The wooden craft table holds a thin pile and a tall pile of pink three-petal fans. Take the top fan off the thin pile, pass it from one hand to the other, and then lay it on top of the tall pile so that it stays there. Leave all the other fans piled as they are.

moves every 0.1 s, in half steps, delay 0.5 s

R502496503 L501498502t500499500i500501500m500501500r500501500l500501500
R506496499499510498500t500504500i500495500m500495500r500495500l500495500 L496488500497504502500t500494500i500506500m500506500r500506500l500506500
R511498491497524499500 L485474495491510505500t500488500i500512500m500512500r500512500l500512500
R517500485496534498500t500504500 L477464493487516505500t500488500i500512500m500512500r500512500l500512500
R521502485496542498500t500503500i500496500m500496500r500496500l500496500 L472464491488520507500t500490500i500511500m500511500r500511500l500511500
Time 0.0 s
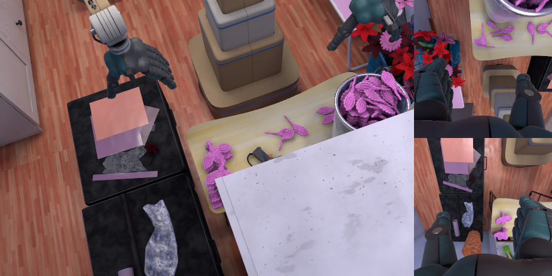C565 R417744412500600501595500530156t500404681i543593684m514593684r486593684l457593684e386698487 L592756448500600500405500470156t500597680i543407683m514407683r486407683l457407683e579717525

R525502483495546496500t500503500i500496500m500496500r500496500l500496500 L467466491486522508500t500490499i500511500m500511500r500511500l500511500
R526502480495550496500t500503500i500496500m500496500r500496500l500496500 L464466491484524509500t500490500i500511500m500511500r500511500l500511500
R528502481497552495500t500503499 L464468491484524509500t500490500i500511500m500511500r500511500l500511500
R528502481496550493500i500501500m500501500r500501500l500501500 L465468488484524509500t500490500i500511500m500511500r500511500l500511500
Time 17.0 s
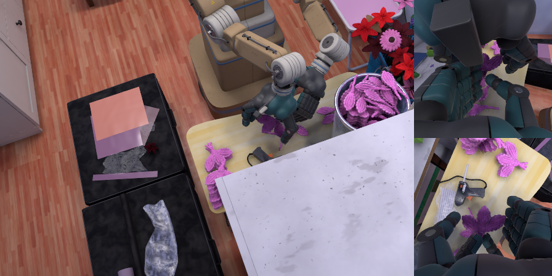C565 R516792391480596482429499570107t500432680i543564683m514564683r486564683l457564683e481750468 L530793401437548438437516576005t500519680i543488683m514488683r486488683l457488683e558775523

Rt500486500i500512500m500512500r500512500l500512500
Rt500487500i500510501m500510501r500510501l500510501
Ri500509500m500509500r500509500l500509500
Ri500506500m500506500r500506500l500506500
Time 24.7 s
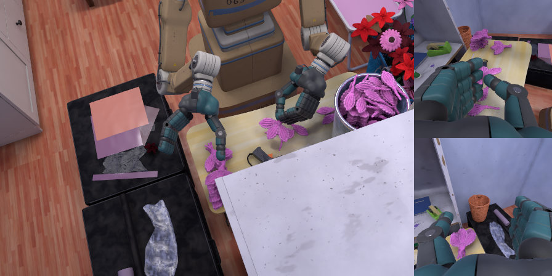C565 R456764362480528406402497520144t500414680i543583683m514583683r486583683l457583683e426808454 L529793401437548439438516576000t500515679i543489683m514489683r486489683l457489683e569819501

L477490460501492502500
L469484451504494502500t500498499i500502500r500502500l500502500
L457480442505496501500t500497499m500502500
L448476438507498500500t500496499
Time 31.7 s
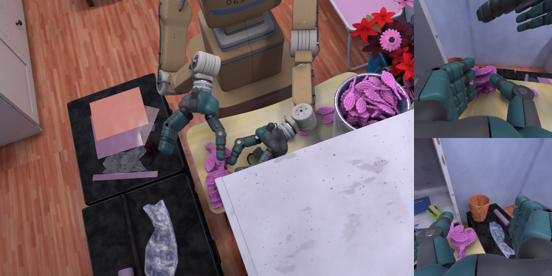C565 R456764362480528406402497520144t500414680i543583683m514583683r486583683l457583683e426808454 L490796358417514446446506584032t500529680i543472684m514472684r486472684l457472684e553795477

R491526468525482504500 L492496518500494500500
R492528466528480504500 L490496519500494500500m500501500r500501500
R493530465529480506500 L493496516500496500500
R492532463529480506500 L496498514498498501500
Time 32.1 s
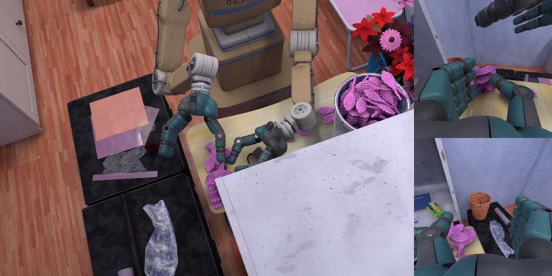C565 R455767359485534407401494514144t500414680i543583683m514583683r486583683l457583683e420804452 L489796359418514444445506583030t500529680i543473683m514473683r486473683l457473683e552797478

R494534462530480503500 L498498508498498501500
R494534462530480503500 L499500505
R496530470525480504500
R499530478524482505500
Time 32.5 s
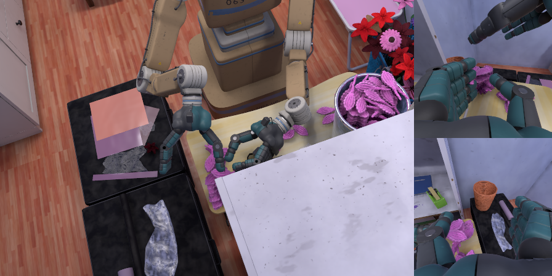C565 R453775351495552415401489499144t500414680i543583683m514583683r486583683l457583683e410793448 L487796362421514441441506580030t500529680i543473683m514473683r486473683l457473683e548802483

R502526487518488503500
R504518495512492500500
R502510499
hold
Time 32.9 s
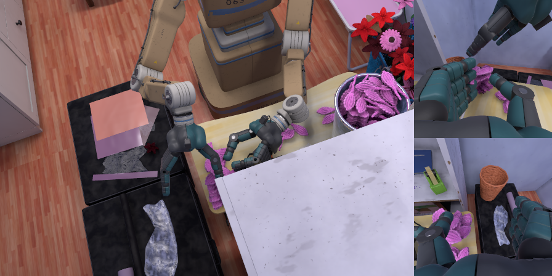C565 R452783342505570428402488482144t500414680i543583683m514583683r486583683l457583683e409785443 L487797363421514440440506580030t500529680i543474683m514474683r486474683l457474683e547804484

hold
hold
R502496503501500502500
hold
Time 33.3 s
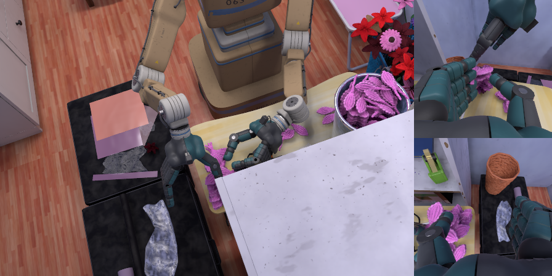C565 R452789340509576436404489474144t500414680i543583683m514583683r486583683l457583683e411783441 L487797363421514440440506580030t500529680i543474683m514474683r486474683l457474683e547804484

R501498502 L500498504
R498504501
R498506501 L500498504
R500506500
R500504500
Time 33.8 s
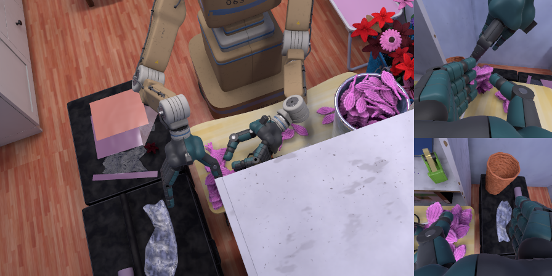C565 R453789340508577436404489474144t500414680i543583683m514583683r486583683l457583683e412784441 L487797363421514440440506580030t500529680i543474683m514474683r486474683l457474683e547804484

R500504500
R499502503
R499502503
hold
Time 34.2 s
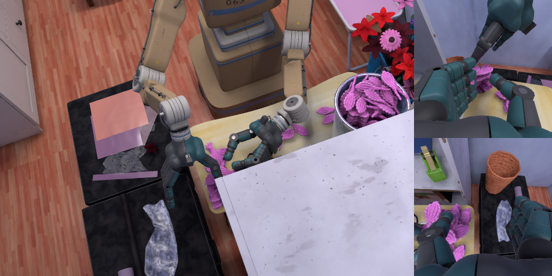C565 R452791340508577436404489474144t500414680i543583683m514583683r486583683l457583683e412784442 L487797363421514440440506580030t500529680i543474683m514474683r486474683l457474683e547804484

hold
hold
hold
hold
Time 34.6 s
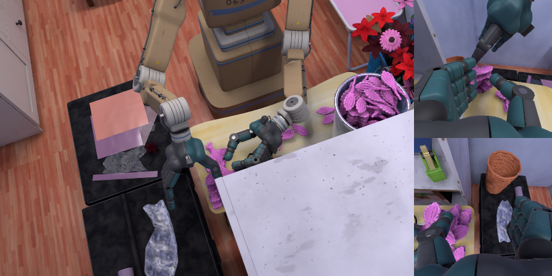C565 R452792340509577436404489474144t500414680i543583683m514583683r486583683l457583683e411785442 L487797363421514440440506580030t500529680i543474683m514474683r486474683l457474683e547804484

L503496505
L506496506
L508494507
L508494507
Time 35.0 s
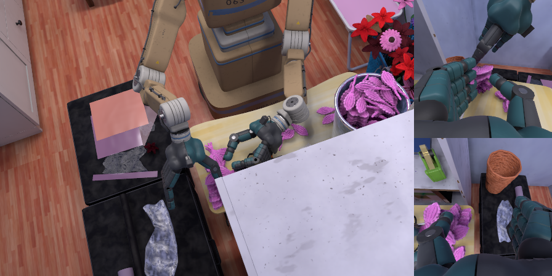C565 R452792340509577437404490474144t500413680i543583683m514583683r486583683l457583683e411785442 L487797363421514440440506580030t500529680i543474683m514474683r486474683l457474683e547804484

L506494506
R501496502498500501500
hold
hold
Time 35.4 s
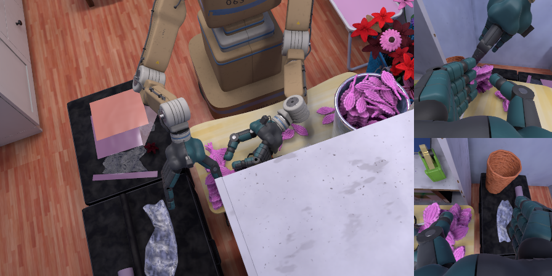C565 R452792340509577437404489474144t500413680i543583683m514583683r486583683l457583683e411785442 L487798363421514440440506580030t500529680i543474683m514474683r486474683l457474683e548804484

hold
R499492503
R499488503 L500494504
R501486502 L497494502
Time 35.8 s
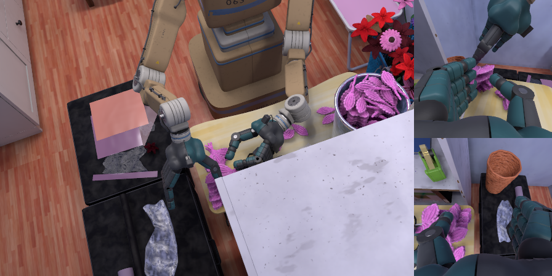C565 R452792340509577436404489474144t500413680i543583683m514583683r486583683l457583683e411785442 L488797363421514440440506580030t500529680i543474683m514474683r486474683l457474683e548804485

R502488503 L494496501
L493496500
L493498500
R499500503
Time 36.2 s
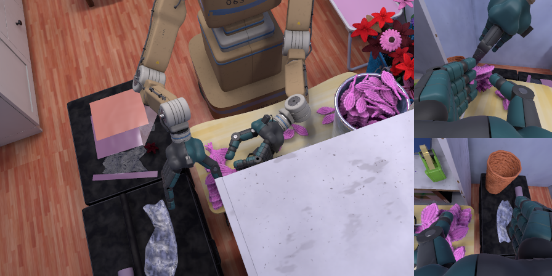C565 R452792340509577436404489474144t500413680i543583683m514583683r486583683l457583683e411785442 L488797363421514440440506580030t500529680i543474683m514474683r486474683l457474683e548805485

R501502502 L499500503
R501504502 Lm500501501r500501501
R501506502
hold
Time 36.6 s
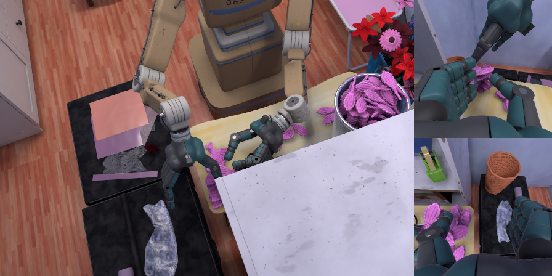C565 R452791340509576436404489474144t500413680i543583683m514583683r486583683l457583683e411784442 L487797363421514440440506580030t500529680i543474683m514474683r486474683l457474683e547804484

R499502503
hold
hold
R501498502
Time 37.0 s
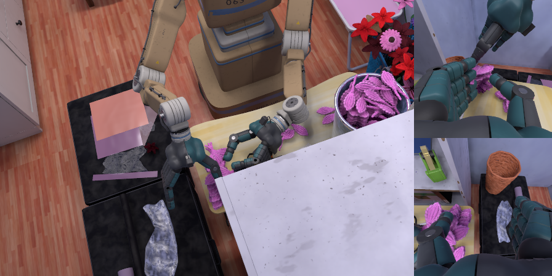C565 R452792340509576436404489474144t500413680i543583683m514583683r486583683l457583683e411785442 L487798363421514440440506580030t500529680i543474684m514474684r486474684l457474684e547804484

hold
Lm500501500r500501500
Lm500500499r500500499
L500496504
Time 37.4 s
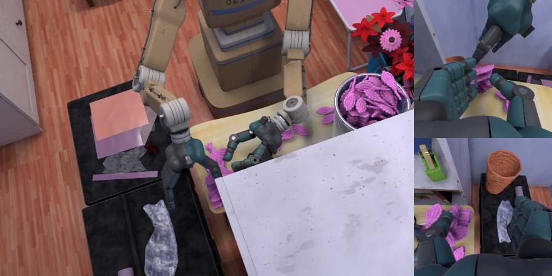C565 R452793340509576436404490474144t500413680i543583683m514583683r486583683l457583683e411785442 L487798363421514440440506580029t500529680i543474684m514474684r486474684l457474684e547804484

R501498502
R501500502 L500498504
R499500503
R499500503
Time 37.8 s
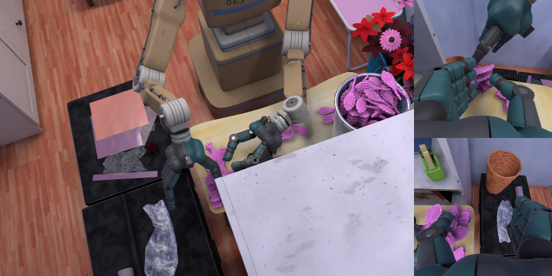C565 R452793340509577436404490474144t500413680i543583683m514583683r486583683l457583683e411785442 L487798363421514440440506580029t500529680i543474684m514474684r486474684l457474684e547804484

R499500503 L502494503
R501500502 L503494505
L506494506m500500501r500500501
L507496508
hold
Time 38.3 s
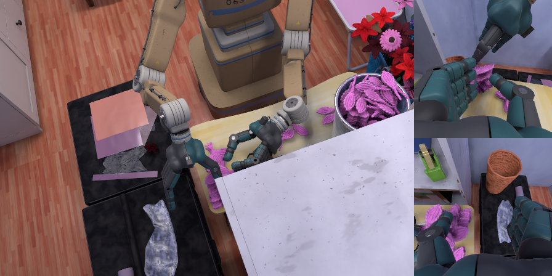C565 R452793340509576436404490474144t500413680i543583683m514583683r486583683l457583683e411786443 L487798363421514440440506580030t500529680i543474683m514474683r486474683l457474683e547804484

R499498503
hold
hold
Lm500500499
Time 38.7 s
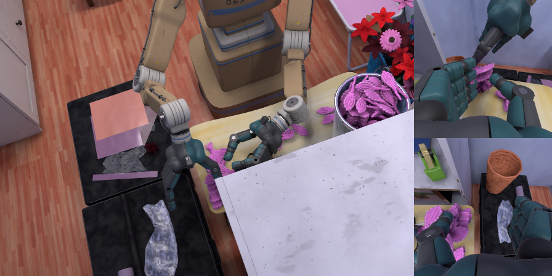C565 R452794340509576436404490474144t500413680i543583683m514583683r486583683l457583683e411786443 L487798363421514440440506580030t500529680i543474684m514474684r486474684l457474684e547804485

L501494502r500500499
R501494502 L499492503
R501490502 L499490503
R501486502 L499490503
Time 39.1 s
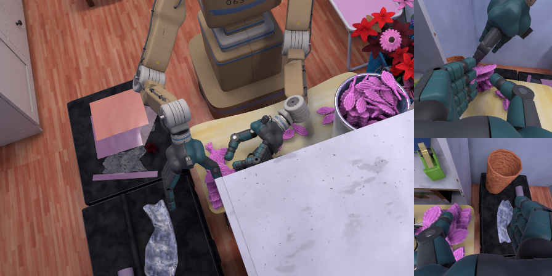C565 R452794340509577436404489474144t500413680i543583683m514583683r486583683l457583683e411786443 L488798363421514440440506580030t500529680i543474684m514474684r486474684l457474684e547804485

R501482502 L499488503
R502478503 L499486503
R500476504 L499484503
R499472503 L500484504m500500501r500500501
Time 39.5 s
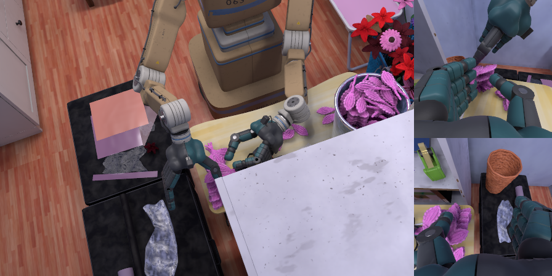C565 R452794340509577436404489474144t500413680i543583683m514583683r486583683l457583683e411786443 L487798363421514440440506580030t500529680i543474683m514474683r486474683l457474683e547804484

R499468503 L500484504
R501466502 L502482503
R502472503 L499484503
R502484503 L502490503
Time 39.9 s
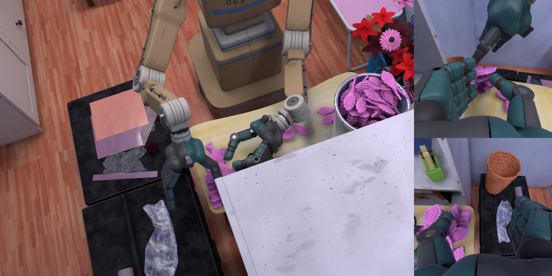C565 R452791340509576436404489474144t500413680i543583683m514583683r486583683l457583683e411784442 L487796363421514440440506580030t500529680i543474683m514474683r486474683l457474683e547804484

L500494504
hold
Lm500501500
Lr500501500
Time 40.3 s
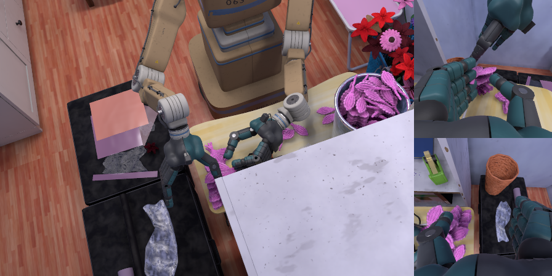C565 R452785340509576436404489474144t500413680i543583683m514583683r486583683l457583683e412781440 L487793363421514440440506580030t500529680i543474684m514474684r486474684l457474684e547803483

hold
R502494503
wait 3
R505484504503504498500 L501496502498500497500m500501499r500501499
R508474507507510496500 L502496499495500496500
R514466508508514498500 L505494497494500497500
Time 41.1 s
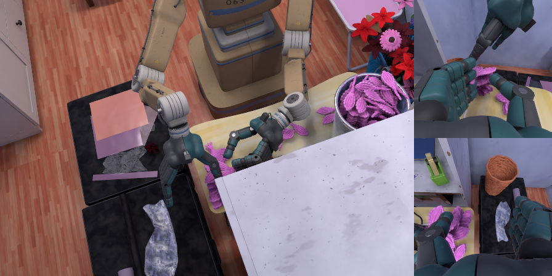C565 R452784340508576436404489474144t500413680i543583683m514583683r486583683l457583683e412781439 L487793363421514440440506580030t500529680i543474684m514474684r486474684l457474684e547803484

R522466506510516497500 L505494497493498495500
R532466502511518496500 L505494497492498493500
R539472500513518495500 L502494496490498494500
R547478498513520495500 L504496495490498494500m500499500r500499500
R550484499511520496500 L502494496492498493500
